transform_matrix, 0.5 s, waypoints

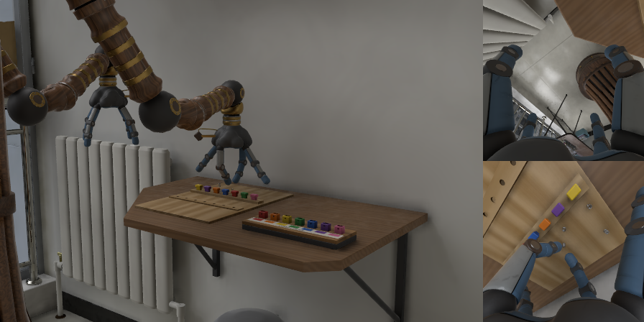R 691 -342 54, 0 0 -100, 99 -17 0, 16, tips 0 -18 179, 146 0 157, 0 18 179, -140 0 163. L 592 85 175, 0 0 -100, 0 -100 0, 195, tips 0 110 179, 110 0 179, 0 -110 179, -110 0 179. Camera -939 -1260 432, 87 47 -17, 48 -88 0
right matrix: 0.172 0.985 0.000 0.691 0.985 -0.172 0.001 -0.342 0.001 0.000 -1.000 0.054; gripper: 0.016; thumb: 0.000 -0.018 0.179; index: 0.146 0.000 0.157; middle: 0.000 0.018 0.179; ring: -0.140 0.000 0.163
left matrix: 1.000 0.000 -0.001 0.592 0.000 -1.000 0.001 0.085 -0.001 -0.001 -1.000 0.175; gripper: 0.195; thumb: 0.000 0.110 0.179; index: 0.110 0.000 0.179; middle: 0.000 -0.110 0.179; ring: -0.110 0.000 0.179

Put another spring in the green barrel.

right matrix: 0.185 0.983 -0.002 0.691 0.983 -0.185 -0.002 -0.343 -0.003 -0.002 -1.000 0.027; gripper: 0.015; thumb: 0.000 -0.016 0.179; index: 0.145 0.000 0.158; middle: 0.000 0.016 0.179; ring: -0.146 0.000 0.157
left matrix: 1.000 0.010 -0.001 0.592 0.010 -1.000 0.001 0.085 -0.001 -0.001 -1.000 0.176
